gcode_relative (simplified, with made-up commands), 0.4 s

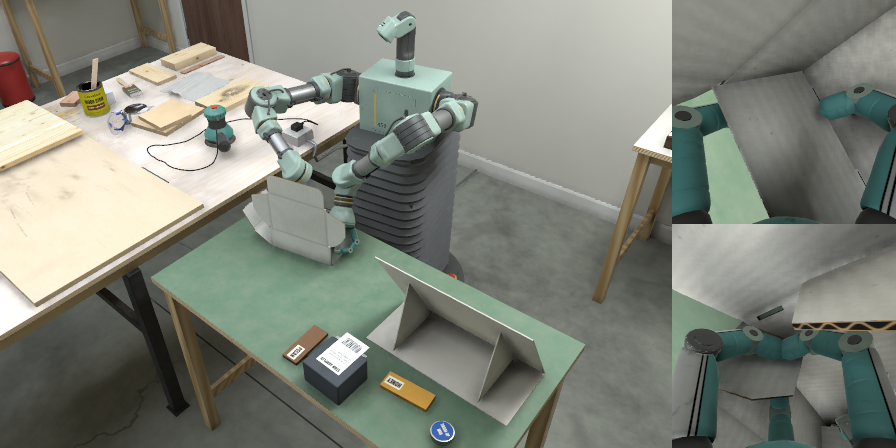R 577 -137 14, 31 -6 -95, -47 86 -21, 0, tips 0 -8 128, 5 1 127, -11 -1 138. L 570 51 23, 59 16 -79, -1 -98 -21, 42, tips 0 40 128, 18 -17 131, -19 -11 129. Base. Camera 1721 837 1236, -65 -44 -62, -53 85 -4

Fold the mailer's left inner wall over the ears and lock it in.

T1 G91 G1 X0.4 Y-0.3 Z-2.7 A0.0 B0.0 C0.0 S13.2
T2 G91 G1 X0.6 Y-5.1 Z10.9 A-4.9 B0.3 C-0.2 S23.8
T2 M100 (thumb) 0.0 0.1 -1.6
T2 M100 (index) -4.2 0.4 -1.9
T2 M100 (middle) 4.2 2.1 -2.5
